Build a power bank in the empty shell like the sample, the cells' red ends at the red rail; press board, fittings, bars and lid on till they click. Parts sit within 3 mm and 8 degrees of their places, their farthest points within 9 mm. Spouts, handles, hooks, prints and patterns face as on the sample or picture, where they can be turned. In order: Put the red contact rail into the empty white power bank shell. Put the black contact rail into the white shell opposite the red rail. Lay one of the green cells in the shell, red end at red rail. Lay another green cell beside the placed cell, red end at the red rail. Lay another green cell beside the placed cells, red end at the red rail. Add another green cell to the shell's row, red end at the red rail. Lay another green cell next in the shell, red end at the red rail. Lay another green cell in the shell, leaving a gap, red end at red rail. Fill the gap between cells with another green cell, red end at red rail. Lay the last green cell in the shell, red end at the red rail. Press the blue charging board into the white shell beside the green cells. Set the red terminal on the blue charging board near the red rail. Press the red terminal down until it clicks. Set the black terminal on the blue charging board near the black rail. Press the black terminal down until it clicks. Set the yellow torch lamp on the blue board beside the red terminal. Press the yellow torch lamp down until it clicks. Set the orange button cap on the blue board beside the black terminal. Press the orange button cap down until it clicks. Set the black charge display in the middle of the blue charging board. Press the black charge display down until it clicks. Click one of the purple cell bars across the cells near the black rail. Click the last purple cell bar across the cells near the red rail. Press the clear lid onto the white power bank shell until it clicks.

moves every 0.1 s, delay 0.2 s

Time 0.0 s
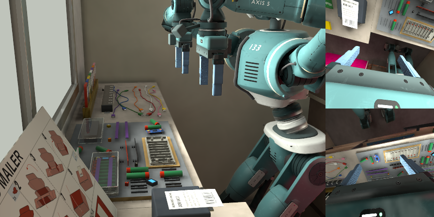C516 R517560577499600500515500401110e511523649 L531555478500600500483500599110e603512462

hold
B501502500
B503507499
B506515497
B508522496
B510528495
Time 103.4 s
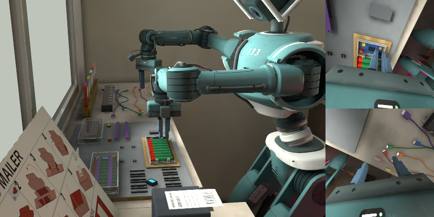C516 R485592643499600499425500566070e549543683 L501618561500600499599500512009e515553488

L500498500
L500494500
L497492500
L492495499
L491500499
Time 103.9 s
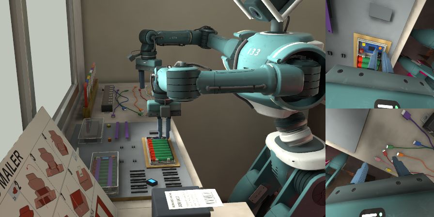C516 R485592643500600499425500566070e549543683 L501618561500600499599500512013e515553488

L495503499
L498507500
L500510500
L500514500
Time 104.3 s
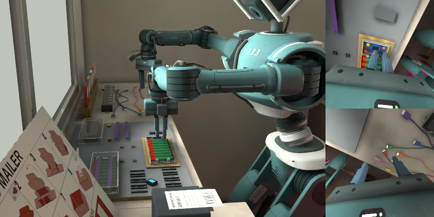C516 R485592643500600499425500566070e549543683 L499617560500600499599500512013e515553488

L500518500
L500519500
L500520499
L500514499500500500500
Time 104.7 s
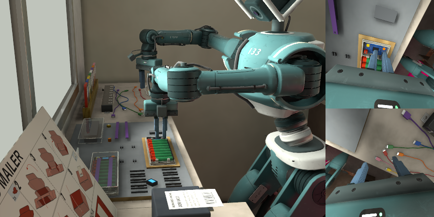C516 R486592643499600499425500566070e549543683 L499617560500600499599500512014e515553488

L500505499
L500497500e500495498
L500491500e500492499
L500489500e500493500
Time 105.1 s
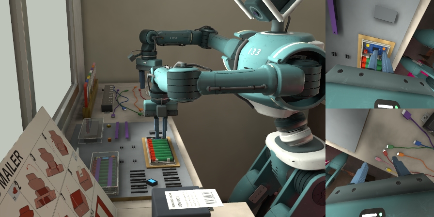C516 R485592643499600499425500566070e549543683 L499617560501600499599500512013e515554488

Le500496500
hold
hold
hold
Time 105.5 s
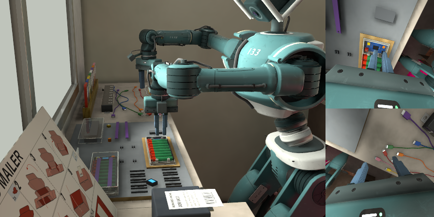C516 R485592643499600499425500566070e549543683 L499614560500600499599500512013e515551488

R492503492501501500460 L500492500
R483507482502501499460 L500483498
R473511470503500498460 L501479490500497500500
R467513463503500497460 L504479479500493500500
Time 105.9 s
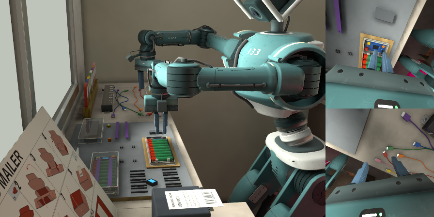C516 R483593641500600500425500566062e547543682 L499612560500600499599500512013e515551488

R463514459503500497468 L507482465500489500500
R463514459503500498500 L508485456500486500500e512489456
R463514458503500498500 L509487452500484500500e516490453
R463515459503500498500 L509488451500484499500e519491455
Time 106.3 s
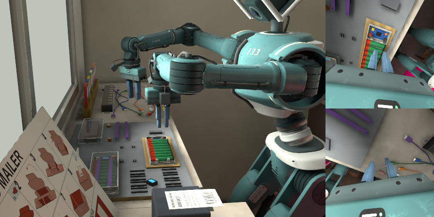C516 R469598625505600504425501566026e529538670 L501604549500600499597501524013e517546479

R464517461503500498500 L509489451500484499500
R467519464503500498500 L509491451500484499500
R476517473502500499500 L509491452499484500500
R484513484501500499500 L509491452499484500500
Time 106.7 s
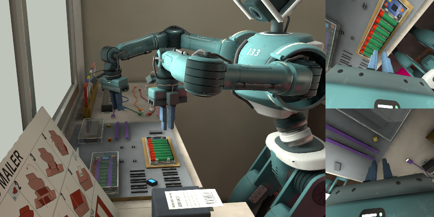C516 R456604610508599508425501567016e511540649 L504599531500600499590500543013e525542459

R492507494501500500500 L510491454500485500500
L509493458500486499500
L506495468499490499500
L503497480499494500500
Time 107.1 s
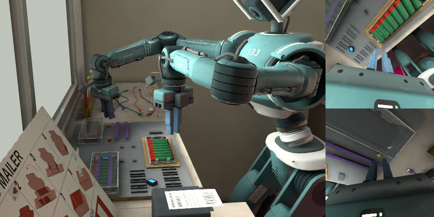C516 R448610602510599511425500567016e505544636 L509595509500600500576500565013e538542442

L501498491500497500500
hold
hold
hold
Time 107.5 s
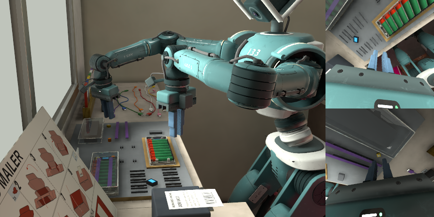C516 R448610602510599511425500567016e505544636 L510594501500600500570500571013e546543435

hold
R500506500500499500500
R500513500
R500517500500499500500
R500515499
R500511499
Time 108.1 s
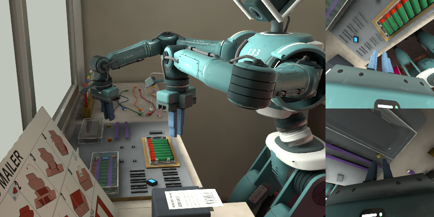C516 R448612602510599511425500566016e505545636 L510594501500600499570500571013e546543435

R500507500
hold
hold
hold
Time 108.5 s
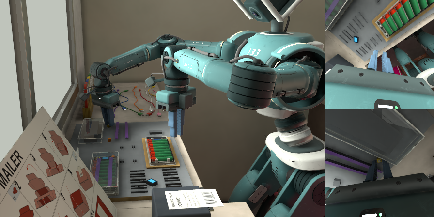C516 R448617601510599511425500566016e504548635 L510594501500600499570500571013e546543435

R500500500500500500484
hold
hold
hold
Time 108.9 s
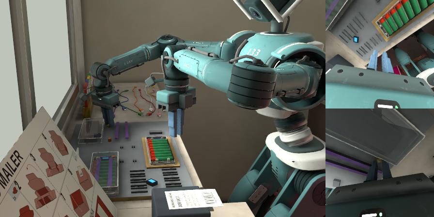C516 R448617602510599511425500566011e504548635 L510594501500600499570500571013e546543435

R500498500
R500489500
R501480498500499500500
R508475492500495500500e504482504
R517476484499490500500
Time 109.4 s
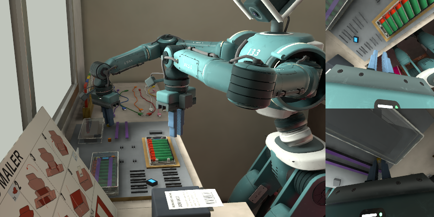C516 R448617602510599511425500566011e504547635 L510594501500600499570500571013e546543435

R527485474499484500500
R536495466499479500500
R540500462500476500500
R540500462500476500500
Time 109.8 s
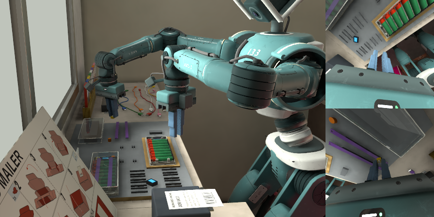C516 R453607597508599511418500557011e506540638 L510594501500600499570500571013e546543435

R540500462500476499500
R539501462500477499500
R538503463500478500500
R535506466500479500500
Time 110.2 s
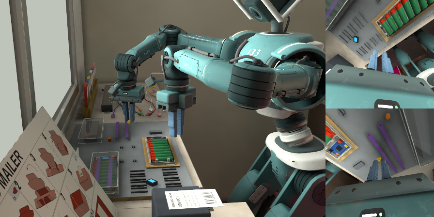C516 R472607580502599514402499522011e506538636 L510594501501600499570500571013e546543435

R526508476500484499500e495499481
R516508485500490499500
R508505493
R503502498500499500500
